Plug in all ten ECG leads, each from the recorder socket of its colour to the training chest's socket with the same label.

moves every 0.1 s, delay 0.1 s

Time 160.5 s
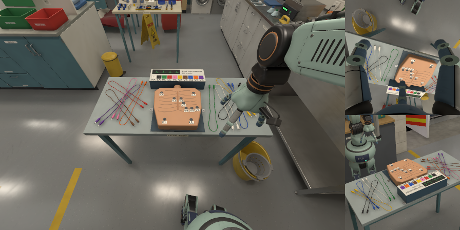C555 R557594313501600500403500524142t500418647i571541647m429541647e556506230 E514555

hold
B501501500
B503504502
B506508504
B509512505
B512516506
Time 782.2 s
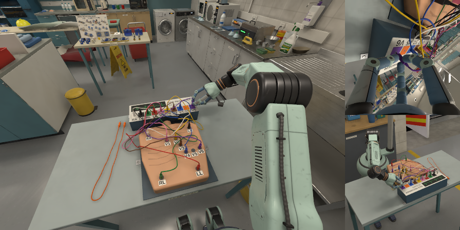C546 R533618391425566495434425490010t500482646i510503646m490501646e564548315 E487546

R500504500
hold
hold
hold
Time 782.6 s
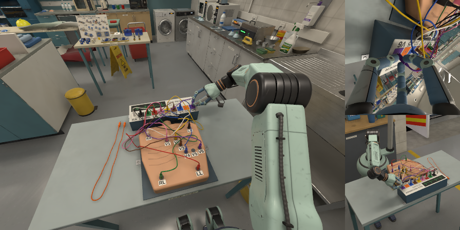C546 R534619391425566495434425490010t500482646i511503646m490502646e564548315 E487546

hold
Ri492498497m508499497
R499502500500500498500i499500500m501500500
R498501500500500494500t500498500i502501500m498501500
R497499500500500490500t500495500i503502499m497502499
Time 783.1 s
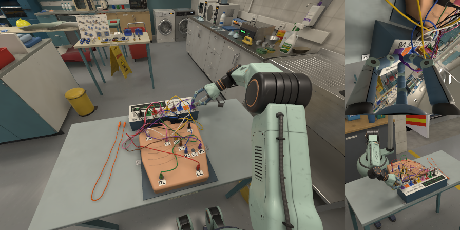C546 R533620391427568495433426490012t500482646i512504647m489503647e563548315 E487546

R497497500501500486500t500498500
R497496500501500484500i502501500
R496495499501500483500t500502500
R497495500501500483500t500501500i503502501m496503501
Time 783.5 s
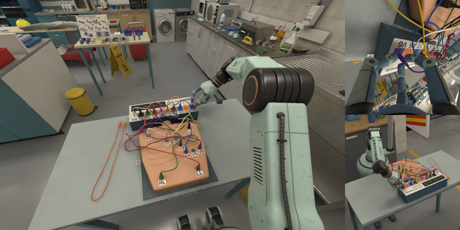C546 R533619391442581495419442490018t500480646i514506646m486504645e559544312 E487546

R497496500501501483500
R497496500501501483500i502503500m497503500
R496496500501500483500m499503500
R496496500501500483500i501502500
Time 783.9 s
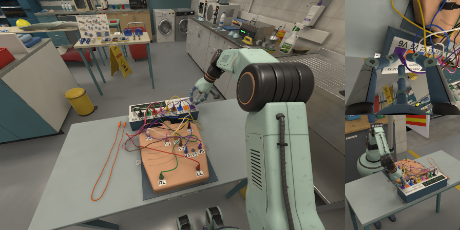C546 R532617391464593497407464490022t500480646i516508646m483507646e553539309 E487546

R497496500501500483500
R497496500501500484500
R497497500501500485500
R497498500501500487500
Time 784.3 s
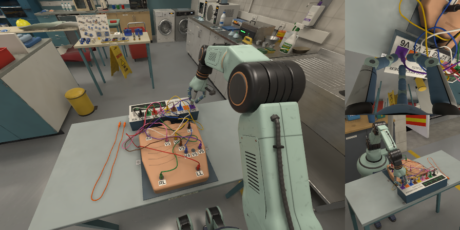C546 R531616391488599499401488489023t500480646i517509646m483509646e547538307 E487546

R498498500500500491500
R499499500500500495500
hold
hold
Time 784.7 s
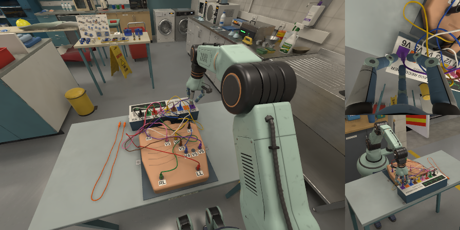C546 R531615391500600500401500489023t500480646i517509646m483509646e543538307 E487546

hold
R498500500500501499500t500505500i496498500m504499500
R496500501
Rt500505500i496498500m504498500
Rt500505500i496498500m504498500
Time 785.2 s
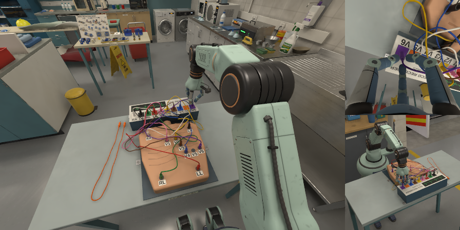C546 R530615392500600500400500490016t500485647i514508646m486508646e543539307 E487546

Rt500505500i496498500m503498500
Rt500505500i496498500m504498500
R501500500t500505500i496498500m504498500
R502501500t500499500i496498500m504498500
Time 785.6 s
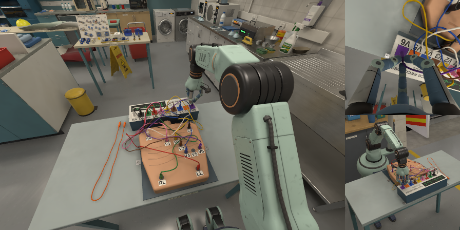C546 R530615392500600500400500490007t500490647i510506647m490506646e543539307 E487546

R503501501i500500499m504498500
R503501501t500499499i501500499m504497500
R502501501t500504498i495497498m503498498
R501501500t500511495i487492493m510494493
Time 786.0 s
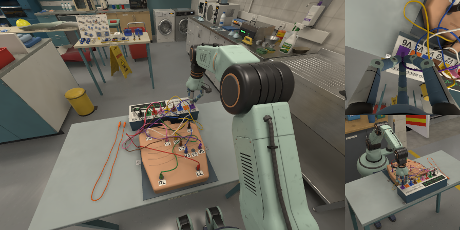C546 R531615392500600500400500490005t500489647i510506646m493504647e543539307 E487546

R500504500t500514494i483490490m514492490
R500508500m513492491
R500512500t500513493i483490489m514492490
R500514500t500514492i482489488m516491489
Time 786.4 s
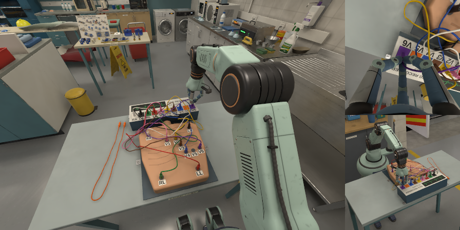C546 R531616392500600500400500490001t500491646i508505646m494504645e543539308 E487546

R500515501t500516491i480487486m517490487
R500514501m518489487
R501514501t500516491i479487486
R501514501m518489487
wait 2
R500510501
R500505501
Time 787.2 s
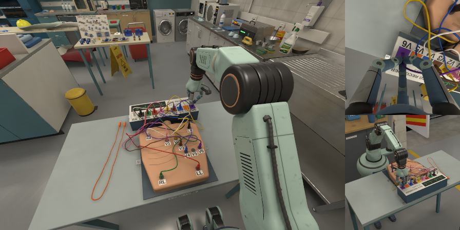C546 R531617392500600501400500490000t500492646i508506646m494504645e543539308 E487546

R500501500
R500498500
hold
Rt500511494i485490491m513493492
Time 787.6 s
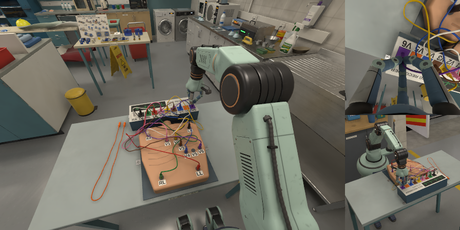C546 R531617392500600500400500490000t500492646i507506646m494504645e543539307 E487546

hold
Ri485490490m513492491
Rt500512494
hold
R499498500
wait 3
Rt500507495i490493493m508495494
R500498501t500498498i500499497m498501498
Rt500492500i507503500m491505501
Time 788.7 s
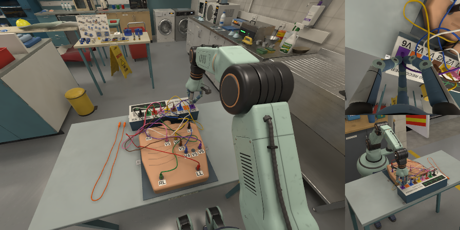C546 R531617392500600500400500490001t500491647i508506647m494503646e543539307 E487546

Rt500491501i508504501m490506502
Rt500493501i508503501
Rt500497500i503501500
Rm499501500
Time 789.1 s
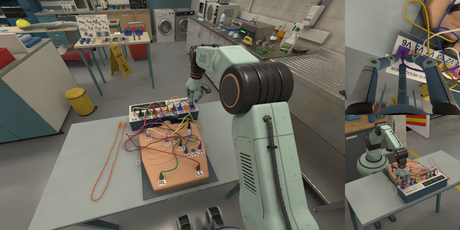C546 R531616392500600500400500490019t500482647i515509647m485508646e543539307 E487546

R500500499t500501500
R500497499
R498493499
R493486498501497498500
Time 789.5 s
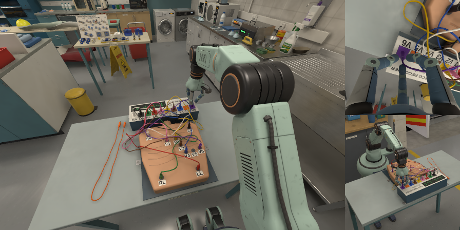C546 R531615392500600500400500490020t500482646i516509646m484509647e543539307 E487546

R486479495501494496500
R473476490501490494500
R463477486501486493500
R455480483502484492500
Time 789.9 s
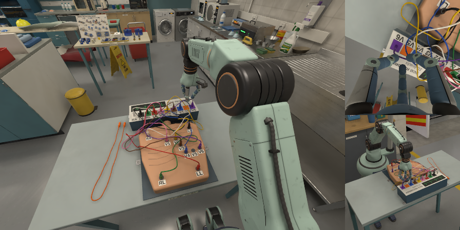C546 R522606389507600502403507479020t500482646i516509646m484509647e539536304 E487546

R454484482503484491500
R453489482503484491500
R452492482503484492500
R453494482504484493500
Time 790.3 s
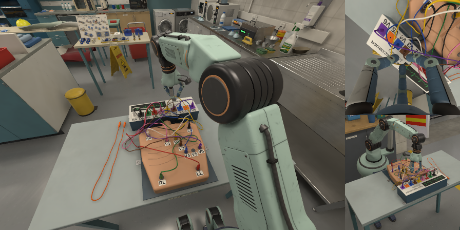C546 R503600381519598509412521457020t500482646i516509646m484509647e530534298 E487546

R453495481505484493500
R453498481505484493500
R452500482505484493500
R452502482506484493500
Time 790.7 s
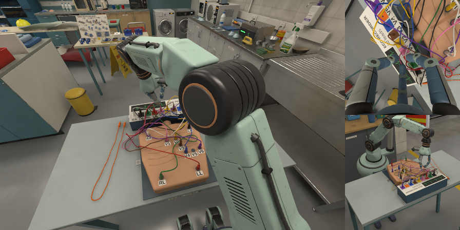C546 R482598373526594522428534439020t500482646i516509646m484509647e521533292 E487546

R453503481506484494500
R453506481507484495500
R453508481507484495500
R454510481507484495500
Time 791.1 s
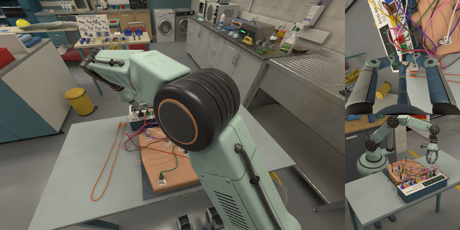C546 R461600366527589538448546428020t500482646i516509646m484509647e511534287 E487546

R455512482508484496500
R455515482508484497500
R457519482508485497500
R459525483509484497500
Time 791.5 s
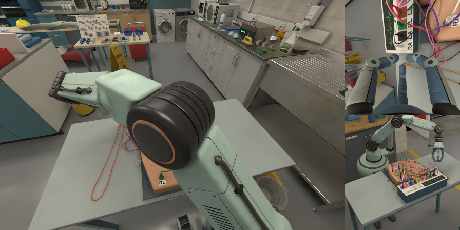C546 R441605358522582553469558424020t500482646i516509646m484509647e502537282 E487546

R463529485509484498500
R471531488508485499500
R480531491506488499500
R489526495504491500500
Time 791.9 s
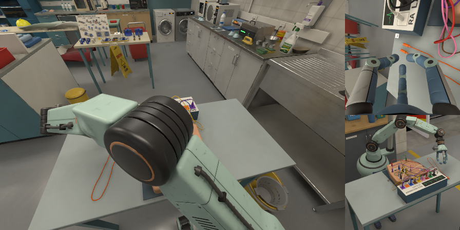C546 R426617353511573567488568428020t500482646i516509646m484509647e495541278 E487546

R495521498503494500500
R499513499
R500508500
hold
